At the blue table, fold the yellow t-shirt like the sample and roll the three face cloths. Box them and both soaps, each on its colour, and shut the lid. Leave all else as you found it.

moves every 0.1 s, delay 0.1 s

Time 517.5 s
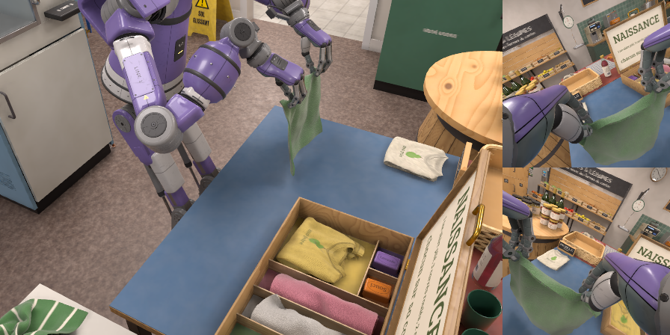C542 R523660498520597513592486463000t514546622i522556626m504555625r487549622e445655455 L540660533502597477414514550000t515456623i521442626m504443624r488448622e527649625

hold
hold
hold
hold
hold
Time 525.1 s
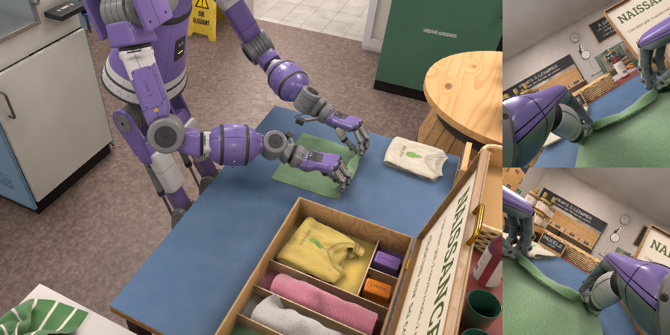C542 R560718481558580488575441469000t514547622i522556626m504556625r487549622e441680486 L577718515545580461430559540000t515455623i521441626m503443625r488449622e501679606

R494500502496500491500e490511526 L495500503495500492500t503482492
R493502503497500491500e491510527 L494501504495500493500t502483492e472511492
R494499502497500491500e494508527 L494500504495500493500t503480491i499518493e476508492
R494501504497500493500e495507528 L494501504496500493500t503481491e478507492
R494503504497500495500e495504515 L493503503497500494500t502484493i498515494m501506497e487504498
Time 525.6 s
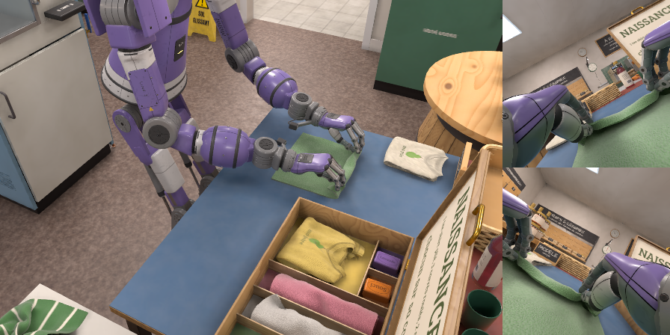C542 R557717482571569484564428473000t514547621i522556626m504556626r487549622e435686502 L575718517556569454440572535000t516455623i523441627m504443626r488449622e485685602

R494503504498500496500e494500492 L493503503497500495500r500501500e501500507
R496501502498500496500e495497483 L496501502
R497503501 L498502501499501498500i499516494
L498502500
hold
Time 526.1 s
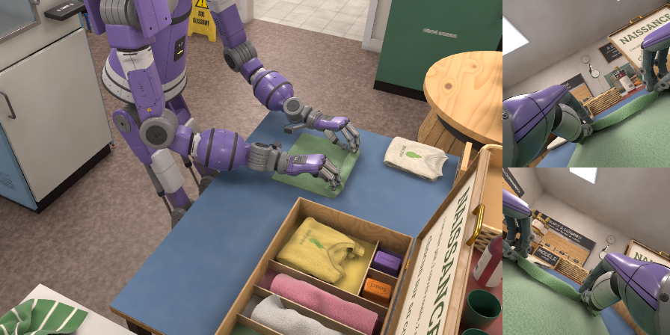C542 R555719483574565483561425475000t514547621i522556626m504556626r487549622e433686498 L572719517559565452444576533000t516455623i522441627m504443625r488450622e486685604

hold
hold
R500500500501500502500 L501500500501500502500
R500499499502499503500e499502507 L501500501502500504500e493502496
R500498499503500505500e498500499 L500500501503500506500e492503495
R500498498503500506500t506532480 L500497500503501506500
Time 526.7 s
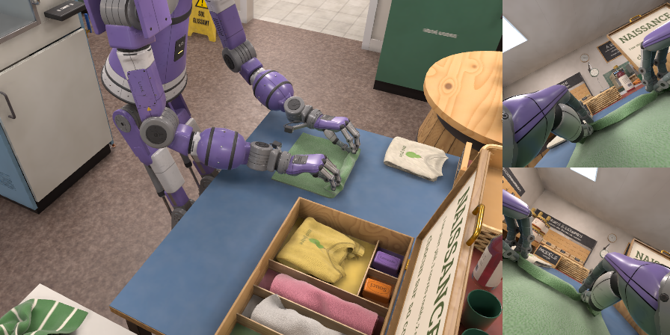C542 R555719483572567484563426474000t514547621i522556626m504556626r487549622e433686500 L572719518557567453441574534000t516455623i522441627m504443625r488450622e485685604

R501497500503499507500t505524487i498479491m500489495r500501500 L501494497502501506500t501489496i498512496m500505498r500498500e511496508
R500498501504498508500t502505498i498491496m500496498r500505500 L501496499504501507500t500500499i498507497m500503499r500495500e527490519
R499499500504498509500t501492503i500499499m500500499r500507500 L500499501505501508500t499507501i499503499m500501500r500494500e533486521
R499500500504499509500t502489503i502500499m501501500r500507500 L499502502505501509500t500508502i499502499m501500500r500495500
R500499500505499508500t501488503m501501500 L499500501504501509500t499507501m500499500r500497500
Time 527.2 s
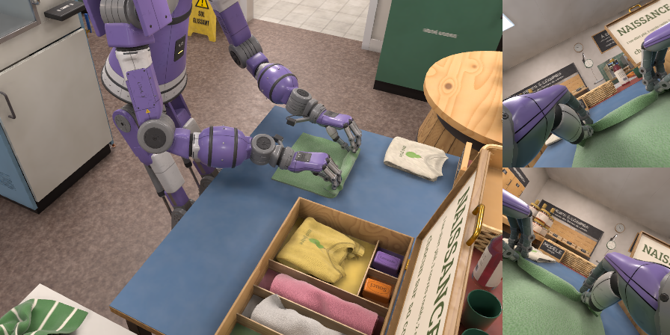C542 R555718483562578490573438471000t514543623i521558626m503557626r487555622e434682486 L572718518547577457433563539002t515460624i521443626m504443625r488445622e495681611

R499500501505499508500t501492501m501502500r500503500 L499500501504501509500t500505500i500499499m500498499r500497500
R499498500504499508500t500498500i500501500 L500498500504501508500t500502500i500499500m500499500
R499499500504499509500t500499500i500502500m500502500r500502500 L500499500504501508500t500501500i500497500m500498500r500498500
R500499500504499509500m500502500 L500499500504501508500
R500499500504499508500t500499500i500503500m500504500r500503500 L499499501505501508500t500502500i500497500m500497500r500497500
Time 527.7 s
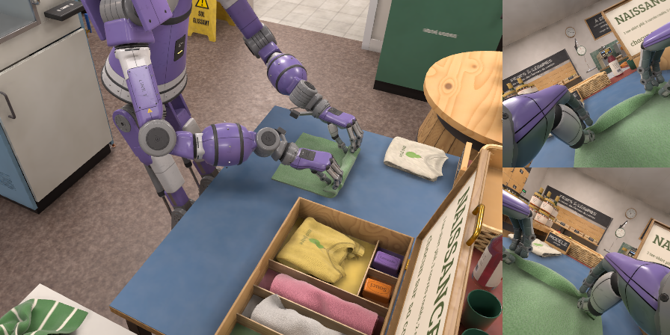C542 R554718483552586496581450468010t515534625i521559625m504559625r487559622e437677477 L571718518535585461426551544009t515466624i521442625m504442625r488441622e504676614

R499498500504500508500t500498500i499503500 L500498501505501508500
R499498501503500508500i499503500m499503500 L499498500504500507500t500502500i500498500m500498500r500497500
R499498501503500508500t500497500i499504500m499504500r500502500 L499498500504500507500t500503500i500497500m500497500r500498500
R499499501503500507500r500502500 L498499500505500507500r500498500
R499499501503500507500t500497500i500504500m500504500r500503500 L499499501505500507500t500503500i500497500m500497500r500497500
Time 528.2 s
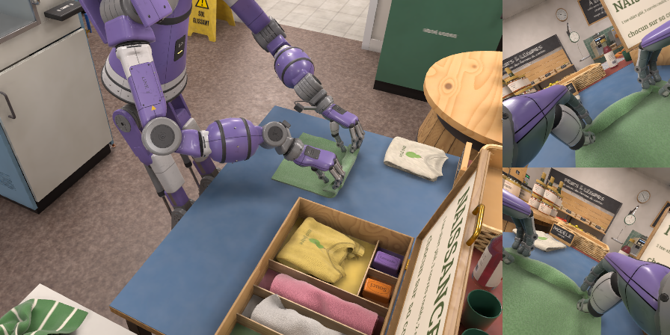C542 R553718484539592501587464466017t515531625i520564625m504563625r487562622e441672471 L570718518523592468420537548015t515468624i521438625m504438625r488437622e511671615

R499499501503500508500t500497500i501502500m501502500r501503500 L498499501504500507500
R499499501504500508500t500497500m501502500r501504500 L499498500504500507500t500503500i500497500m500497500r500497500
R499499500503500508500t500497500i500501500r500503500 L499499500504500507500
R500499499503500507500t500497500i500502500m500502500r500503500 L500499499504500507500t500504500i500496500m500496500r500496500e512489495
R501498500503499506500 L500499500504500506500t500502500i500498500m500498500r500498500
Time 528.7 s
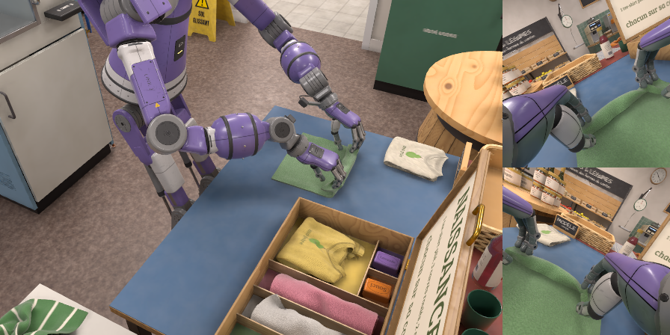C542 R552717484526596506591478464026t515527625i521567626m504567625r488568622e445668468 L569717519511596475417523550024t515473624i521434625m504433625r488433622e516666613

R501498501502499504500t500496500i500503500m500503500r500503500 L501498499t500504500i500496500m500496500r500496500
R500498501t500498500i500501500m500502500r500502500 L500498500t501502500i500498500m500498500r500498500
R500497500t500496500i500503500m500504500r500504500 L500497499t501504500i500496500m500496500r500496500
R501497500t500498500i500502500m500502500r500502500 L500497499i500498500m500498500r500498500
R501497500t500496500i500504500m500504500r500504500 L500497499t500504500i500496500m500496500r500496500
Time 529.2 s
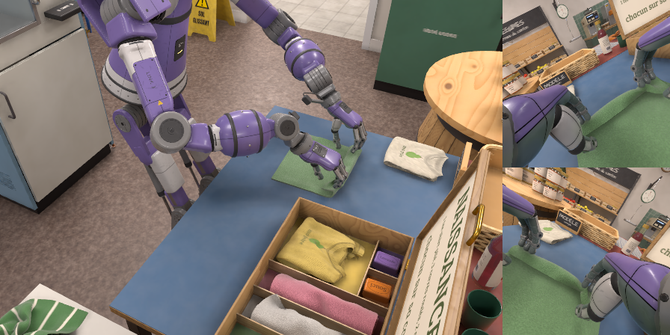C542 R552716485520598509592484465035t515522625i521571626m504572625r488572622e448666467 L569716519506597478415517551035t515478624i521428625m504428625r488427622e519664612

R501497501t500498500i500502500m500501500r500501500 L500496499i500498500m500498500r500498500
R501496500499500499500t500496500i500504500m500504500r500504500 L501496499t500504500i500496500m500496500r500496500
R501496500t500498500i500501500m500501500r500501500 L501496499t500502500i500498500m500498500r500498500
R501496500t500496500i500504500m500504500r500504500 L501496499t500504500i500496500m500496500r500496500
R502496500t501498500i500502500m500502500r500502500 L501496499i500498500m500498500r500498500
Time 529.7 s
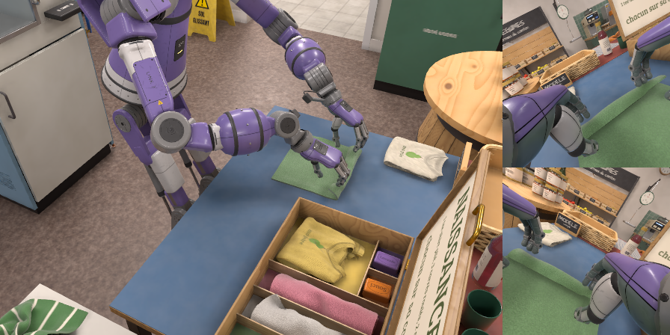C542 R553715485521597508592483465043t514518625i521576626m504576625r488576622e448666467 L569715518506597478415517551043t515482624i521424625m504424625r487423622e520663612

R502496500t501496500i500503500m500503500r500504500 L501496499t500503500i500497500m500498500r500497500
Ri500502500m500502500 L501497499t500502500m500499500
R501498500t500498500 Li500499500m500499500
hold
hold
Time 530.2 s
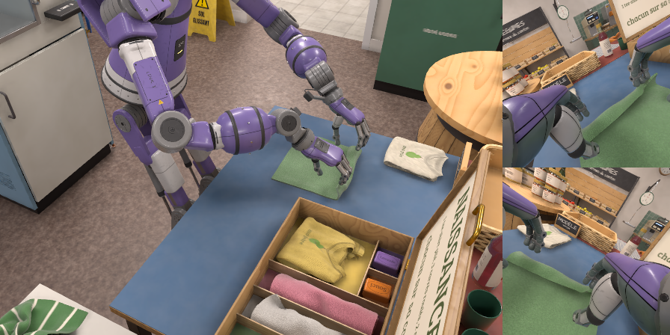C542 R553713485521597508592483465050t515514625i521579626m504579625r488580622e448665467 L570713518506597478415517551050t515486624i521420625m504421625r487420622e520663612

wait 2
R505500499t500499500i500502500m500501500r500501500 L501500497t500502500i500499500m500498500r500499500
R511501498500500499500t500498500i500503500m500502500r500502500 L504500494499500499500t500503500i500498500m500497500r500498500
R515501497t500496500i500504500m500504500r500503500 L506501492t500504500i500496500m500497500r500497500
R516501497499500498500t500498500i500502500m500502500 L506502492499500498500t500502500i500498500
R512503497500500499500t500497500i500502500m500503500r500503500 L504504494500500499500t500503500i500497500m500497500r500497500
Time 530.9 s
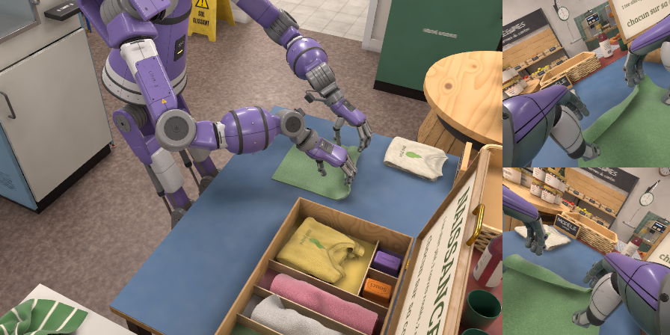C542 R558713484522597508592482465056t515511625i521583626m504582625r488583622e453665469 L572713515507597477416518551056t515489624i521418625m504418625r487417622e520663609

R506507499501500502500 L503507497501500502500t500502500m500498500
R503511499502501505500 L502510499503500505500
R502514499503500508500 L501513499504500507500
R502513499504500511500 L501513499506500510500
R502508499505500512500 L502508499507500511500
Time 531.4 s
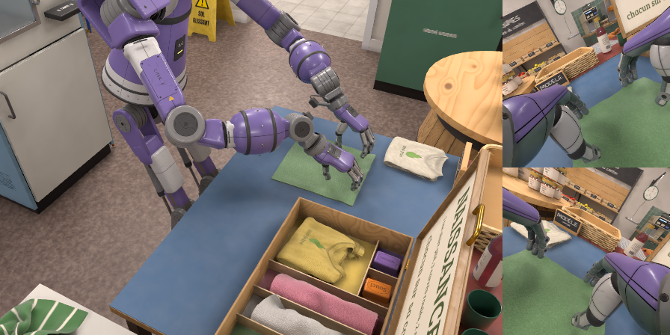C542 R561718483516598511593489464060t515509625i521584626m504584625r487585622e457664471 L572718514502598480415512551060t515491624i521415625m504416625r487415622e521662605

R502504500505500513500 L502504499508500512500
R500503500505500513500e519487502 L500503499507500511500
R497500502 L498500501504500507500
R493500503500500501500 L494500503501500501500
R490500505498500496500 L491500505499500497500
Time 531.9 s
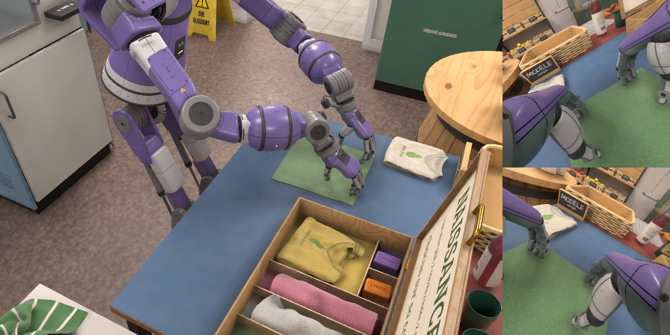C542 R560720484497598518593510464060t515509625i521584626m504585625r488585622e464659471 L572720514484598491415491551061t515491624i521415625m504415625r487415622e525659599

R489499505498500494500 L490499505497500495500
R489498505497500493500 L492498505495500493500e496505519
R490497504497500492500 L493497505495500492500
R490497505497500492500 L492497504495500493500
R490497505497500492500 L492497504496500493500
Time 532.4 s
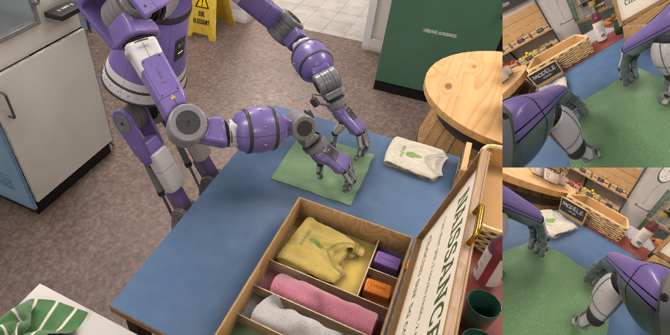C542 R555719486508599513593497464060t515509625i521584626m504585625r488585622e454664468 L568719517495599485414504551060t515491624i521415625m504415625r487415622e522662608

R490498505497500493500 L492498504496500493500
R490498505498500493500 L492498503496500494500
R491498505498500495500 L493498504497500496500
R491499505499500497500 L493499504498500497500
R493500504499500498500 L494499503
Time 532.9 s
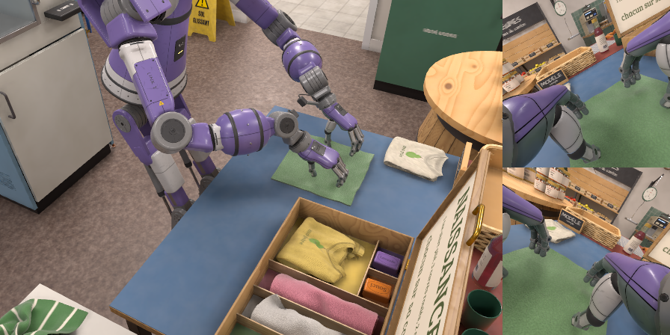C542 R551718488519598509592485464060t515509625i521584626m504585625r488585622e447667468 L565718518505598479415515551060t515491624i521415625m504415625r487415622e519665612

R494501502 L495501502499500499500
L498500501
R499500501
Re501497498
hold
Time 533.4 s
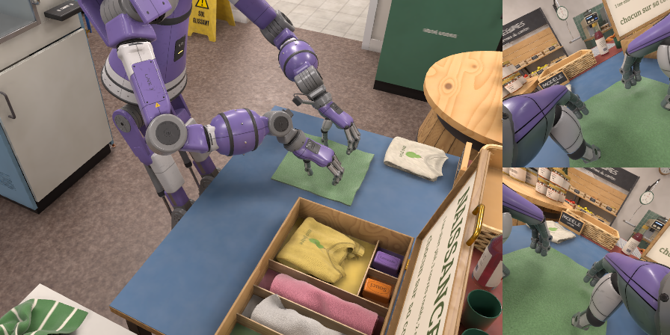C542 R548718489521597508592483464060t515509625i521584626m504585625r488585622e445668467 L563718519507597478416518551060t515491624i521415625m504415625r487415622e517666614

hold
hold
hold
R494497502t500503500i500499500m500499500r500498500 L495497504t500497500i500501500m500501500r500501500
R487494504500500501500t500510500i500495500m500497500r500496500 L489493508501500501500t501490500i500506500m500503500r500504500
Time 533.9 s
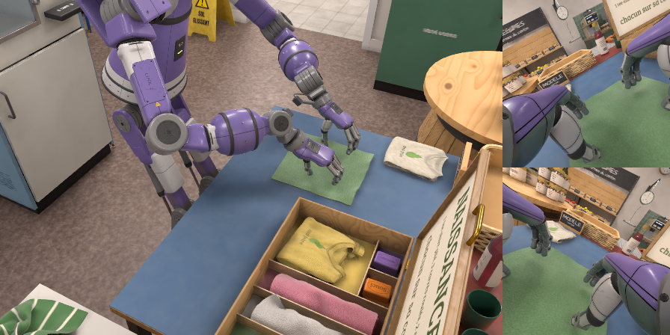C542 R548717489521597508592483464060t515509625i521584626m504585625r488585622e445667467 L562718519507597478416517551060t515491624i521415625m504415625r487415622e517665614

R478491507501500502500t500503500i500496500m500496500 L482491512501500502500t500496500i500504500m500504500
R474490509501500503500t501512498i500493499m500495499r500495500 L478490514502500503500t501488499i500507500m500505500r500506500
R471493510501500503500t500501500i500498500m500498500r500498500 L475493516502500503500t500499500i500502500m500502500r500502500e498496519
R472495510501500503500t500502500i500496500m500495500r500495500 L475495517502500503500t500498500i500504500m500505500r500505500
R471499510501500503500t500502500i500498500m500499500 L475499517t500494499i500505499m500503499
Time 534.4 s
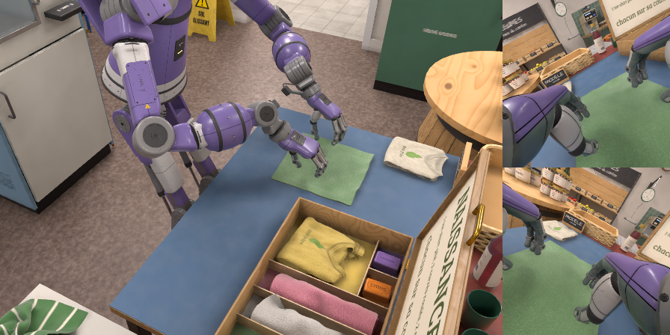C542 R536713493517598510592487464045t516519624i521578625m504580625r488580622e438667464 L552713526503598480415513551044t515481624i521422625m504421625r487421622e516665622

R473502510501500502500t500513498i500493499m500497500r500495500 L477502515501500502500t501483497i500510499m500505499r500505500
R475506510t499500500i500498500r500498500e483500496 L478506515t499500500i500502500m500504500
R477507509501500502500t499499500i500498500m500496500r500497500e485499497 L479507514501500502500t500496500i500504500r500503500
R481508507i500501500m500498500 L483508512t499507502i500498501m500502501
R487506505t501509499i500496500 L489506507t500504501
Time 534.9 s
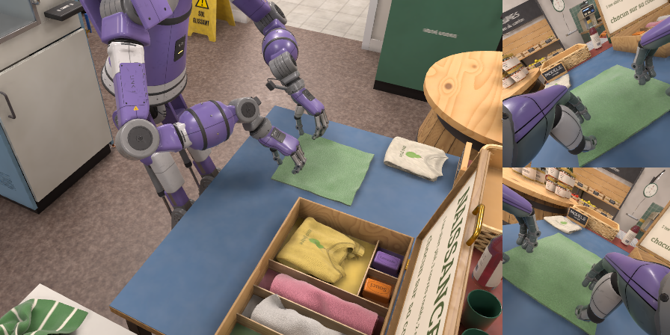C542 R522715498514598511593490464036t515522624i521573625m504575625r488574622e428668462 L540715534500598481415510551030t515473624i521430625m504427625r487427622e511665630

R492505503t500500501i500499500m500499500 L493505504m500501500
Rt501504500i500497500m500498500
Rt500495500i500501500
Rt500496500
R500502500i500502500 L500501500t500501500
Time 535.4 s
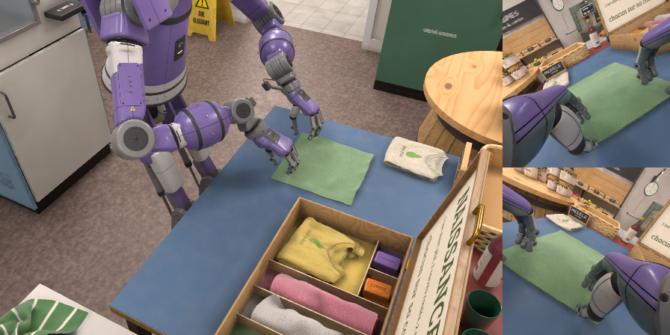C542 R520717499514598511593491464032t515524624i521571625m504572625r488573622e425668462 L538717535500598482415509551035t515478625i521428626m504428625r487427622e509665632

R500506500 L500506500
R500511500 L500512500
R500513500 L500513500
R501510500 L500510500
R500505500
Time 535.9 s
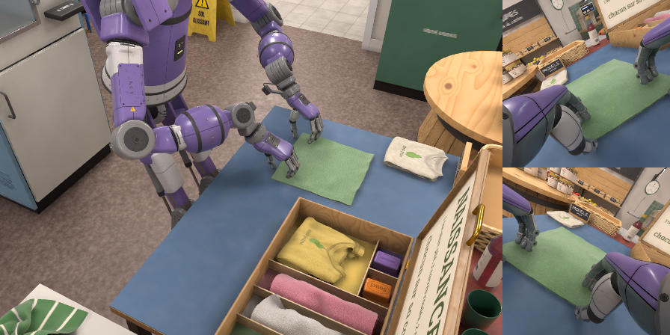C542 R520721499514598511593491464035t515522624i521572625m504572625r488573622e425669463 L538721535500598482415509551035t515479625i521428626m504428625r487427622e508666632

R500502500 L500503500
Rt500501500i500499500m500498500r500498500 Lt500499500i500502500r500502500
Rt501509499i500496500r500495500 Lt500494499i500504499m500501500r500507500
Rt502520496i499490498m500495499 Lt501488498i500507498m500503499
Rt502526492i499486496m500493498r500496500 Lt501485497i500507498m500504499
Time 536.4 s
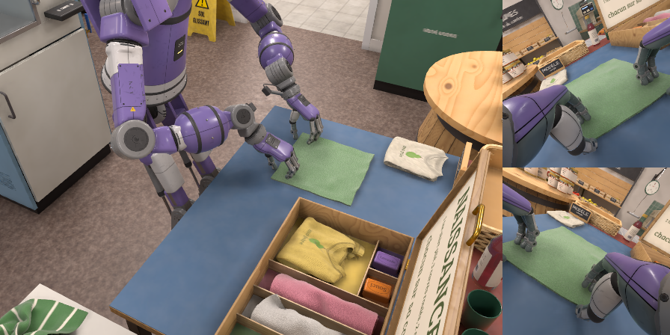C542 R520721499514598511593491464023t516531623i521567625m504570625r488569622e425669464 L538721535500598482415509551027t515473624i521432625m504429625r488432622e508667632

Rt501514496i500491498m500494499r500495500 Lt501492498r500503500
Rt500501500i500498500r500495500 Lt500499500i500501500r500503500
Rt499494503i500501502r500496500 Lt500503501
Rt499492503i500503501m500501501r500499500 Lt499504501i500498501r500501500
R500502500t499488503i500506501m500503501r500503500 Lt499506501i500497501m500500501r500498500
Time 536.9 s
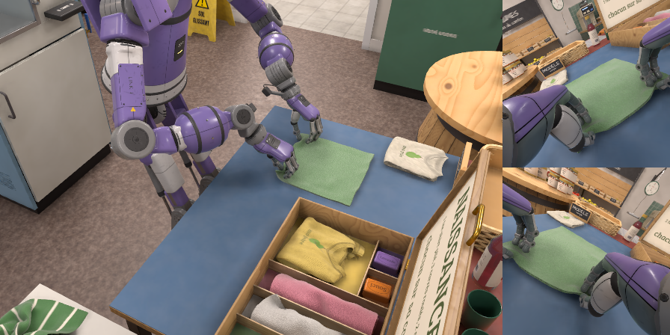C542 R520721499514598511593491464008t516540621i520561624m504564624r488564622e425669464 L538721535500598482415510551018t516467623i521436624m504432624r488435622e508667631

Rt499486503i500508501m500504501r500505500 Lt499507501i500496501m500499501r500496500
Rm500504501r500505500 Lr500496500
Rm500504502r500505500 L500502500t500503501r500496500
Rt500497501i500499501m500501502r500501500 Lt500500501i500501501m500502501r500499500
Rt500500501i500501501m500502501r500498500 Lt501492499i500504499m500502500r500504500
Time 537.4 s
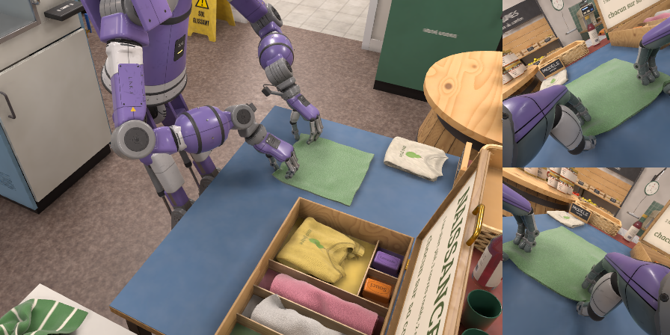C542 R520721499514598511593491464025t515528624i521569625m504568625r488569621e425669464 L538721535500598482415510551027t515474624i521432625m504432625r488431621e508667632

R500502500t501507499i500497499m500499500r500495500 Lt502480494i500511497m500505498r500506500
Rt501513497i500494498m500497499r500494500 Lt502477493i499513496m500507498r500506500
R501502499i500494498 L500502500t501485495
Rt501514495i500493498m500495498 L500502500t501493498i500505499r500503500
Rt501513495i500492498m500495499 L500502500t501492497i500506498m500504499r500503500
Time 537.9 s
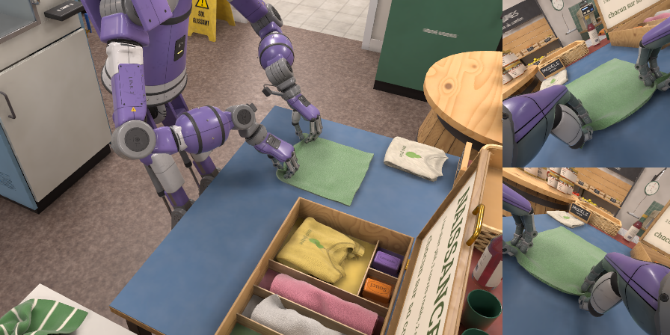C542 R520721499514598511593491464009t516540622i520562624m504565624r488563622e425669464 L538721535500598482415510551004t516458620i520441623m504437624r488437621e508667631

R501502500t502518492i500489497m500493498r500498500 L500502499t501492497i500506498r500504500
Rt503520490i500487496m500493498 L501502499t501490496i500508498m500504499
R501501499t503523488i499484494m500493498r500497500 Lt501487495i500510497m500505499
R501501499t503525486i499482493m500493498r500497500 L501502500t502482492i499513495m500506498r500502500
R502501499m500493498 L501502499t503475487i499517493m501508497r500502500
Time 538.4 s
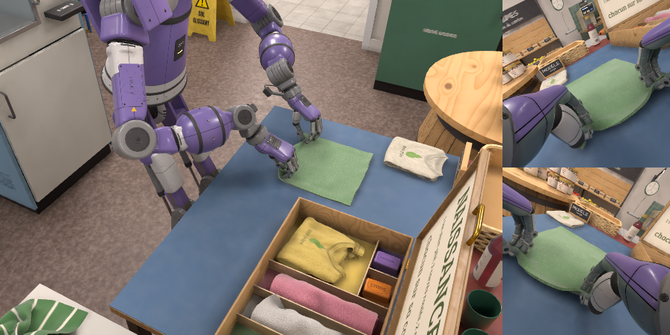C542 R521721498514598511593491464000t516545620i521561624m504559623r488560621e426669464 L539721534500598482415510551001t516457621i521441624m504440624r488441621e508667631

R502502499t504527484i499480492m501492497r500497500 L502502499t503473485i499519492m501509497r500503500
R502502499i499479492m501492497 L502502499t504471483i499521491m501510496
R502501499t504528483i500478491 L502502499t504470482i499522490m500511496
R503502499t505530482i500477491m500491497r500499500 L502502499t504469482i499523490r500502500
R503502499m500491496r500499500 L503502498
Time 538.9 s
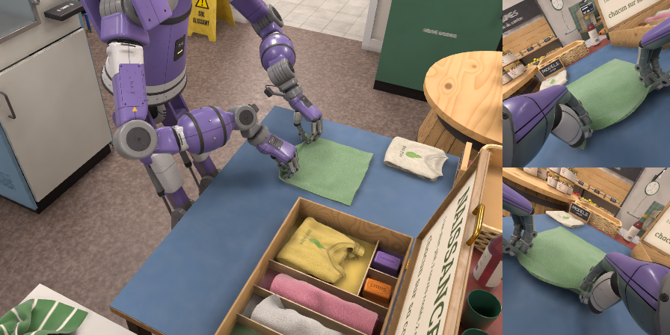C542 R522721498514598511593491464000t518546621i524560625m504556623r488556621e427669464 L540721534500598482415510551000t515457621i518441624m504442624r488445621e509667630

R503501498t503530481i495477490m500491496r499499501 L503503498t506468481i502524490m501511495
R503502498t503531481i496476489r499499501 L503503499m501512495r500501501
Ri493477490m501492497 Lt506467480
Rr500500501 L501503500i499525489
Ri497476489m501491497 L501503500t504466480m500512495r499500500
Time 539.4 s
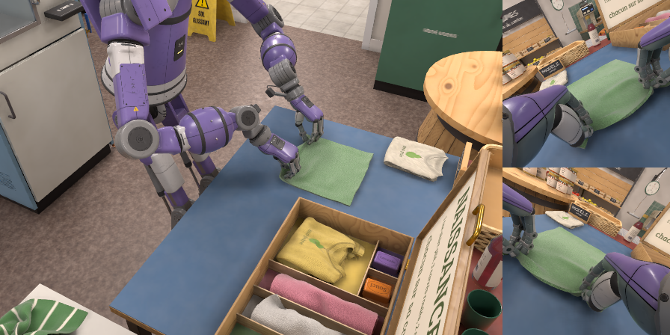C542 R523721498514598511593491464000t516550619i522560625m503555623r487553621e427669464 L541721533500598481415510551000t517457622i521442625m504442624r488447621e509667630

Ri498475488 Li498525488
Rm501490496 Lt505465479m501513494r500501501
hold
R500502499500500501500t504523486i498477490m502492497
R499501499501500503500t503516492i498482493m502494498
R499501499502500504500t503513494i500483494m501495499
R499501499502500505500t501504499i501487496m501498500r500502500
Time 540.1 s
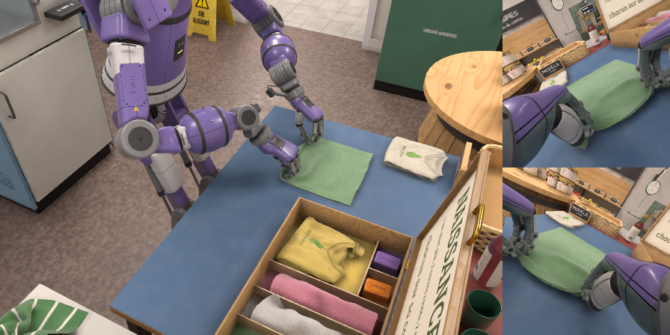C542 R523721498512599512593493464000t517550620i521561626m503556624r488554622e428669464 L541721533500598481415510551000t517458622i522442625m505443625r488449622e509667629

R498500500502500505500t498490503i499496498m501503501r500506500
R498500500502500505500t498483504i498500499m501505501r500507500
R498499500502500505500t497481504m500506501r500506500
R499499500502500505500t498482503i499502500m500507501r500506500
R500498500502500505500t499492501i500503500m500507501r500505500
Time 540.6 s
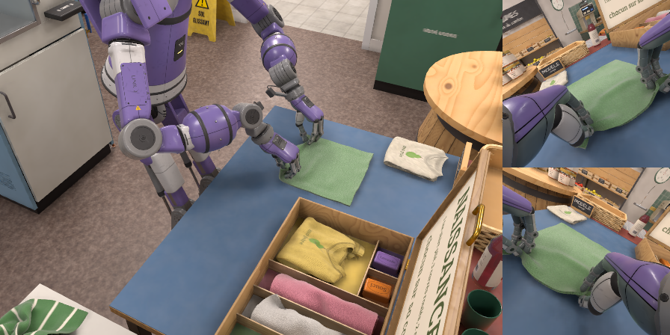C542 R522721498504599515593501464013t515533624i521561625m504561625r488561622e431668463 L541721533500598481415510551000t517458622i522442625m505443625r488449622e509667629

R500498500502500505500t500497500i500504500m500507500r500504500
R499498500502500505500t501499500i500504500m500506500r500503500
R499498501502500506500i500504500m500503500r500503500
R499498500502500506500t500496500i500504500m500502500r500504500
R500498500502500506500t500497500
